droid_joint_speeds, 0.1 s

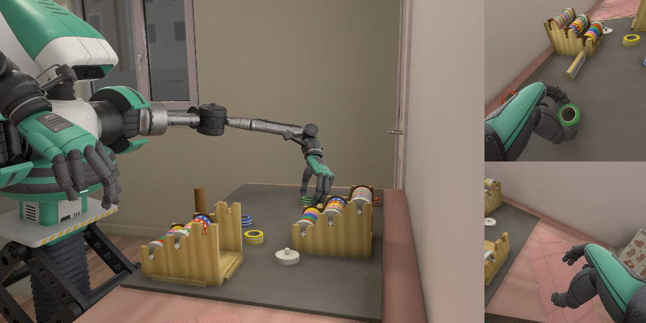R joints 100 95 -64 132 -90 77 -133, 410 -298 1090, 1 18 -98, 100 -7 0, 65, tips 15 7 124, 23 87 125, 6 87 125, -10 40 66, -22 39 59. L joints 89 63 -94 46 138 -74 -58, 541 463 877, -21 -29 -93, -80 60 0, 47, tips 15 -15 124, 24 -78 126, 7 -76 126, -10 -40 66, -22 -39 59. Torso joints 227. Base. Camera 878 -763 1260, -41 89 -20, 91 41 -4

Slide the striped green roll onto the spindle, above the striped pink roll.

[0.00, 0.02, 0.00, 0.01, 0.01, -0.01, -0.01, 0.33, 0.000, 0.000, 0.000, 0.000, 0.000, 0.000, 0.000, 0.000, 0.000, 0.000, 0.000, 0.000, 0.000, 0.000, 0.000, 0.12, 0.13, 0.01, 0.26, -0.09, 0.02, 0.17, 0.61, 0.000, -0.011, 0.000, 0.000, 0.020, 0.000, 0.005, 0.011, 0.001, 0.000, 0.000, 0.000, 0.000, 0.000, 0.000, 0.000, 0.000, 0.000, 0.00]
